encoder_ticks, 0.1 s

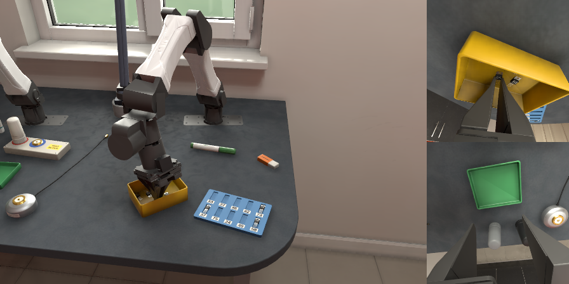R joints 0 26 72 83 89 3, 398 -295 941, -3 2 -100, 5 100 2, 75. L joints 21 32 86 53 108 62, 460 162 839, 25 23 -94, -67 74 0, 9. Camera 1076 289 1394, -84 1 -55, 1 100 0
2047,2349,2870,2992,3058,2078,75,2288,2410,3027,2651,3273,2754,9

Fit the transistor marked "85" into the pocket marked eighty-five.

2047,2349,2870,2992,3058,2078,75,2288,2404,3011,2671,3268,2727,4
